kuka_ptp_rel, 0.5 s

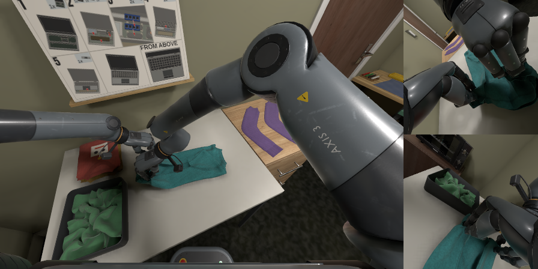R joints 115 8 -121 83 -150 -20 -103, 396 208 92, -2 16 -99, -23 96 16, 0, tips 16 37 124, 24 51 125, 6 52 126, -13 47 121. L joints 87 82 -113 113 131 -23 -61, 505 234 86, 7 -1 -100, -32 95 -3, 1, tips 15 -34 124, 24 -52 125, 6 -51 126, -13 -48 121. Torso joints 737. Base. Head 0 49. Camera 129 1 640, 66 0 -75, 0 -100 0

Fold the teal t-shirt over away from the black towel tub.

R: PTP_REL {A1 3.84, A2 5.75, A3 -2.70, A4 5.14, A5 6.65, A6 -3.99, A7 -6.74}
L: PTP_REL {A1 8.53, A2 -1.11, A3 -5.83, A4 4.91, A5 -7.15, A6 4.04, A7 10.70}
L: GRIP(0.0)
